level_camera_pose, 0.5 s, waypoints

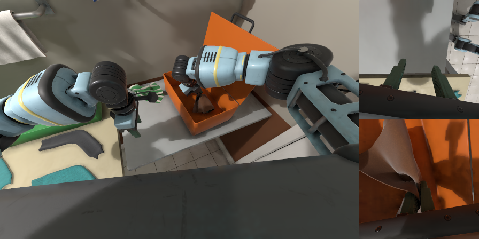R 102 447 456, 44 85 30, 79 -53 33, 8. L -156 390 215, 0 100 1, 12 1 -99, 50. Base. Head -6 57. Camera 1309, 0 84 54, 100 0 0
R526612364544585530579447533008 L461597304500600501512501401050 B500500500 E500500

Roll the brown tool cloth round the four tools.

R526614364 L461598304500600501512501401050
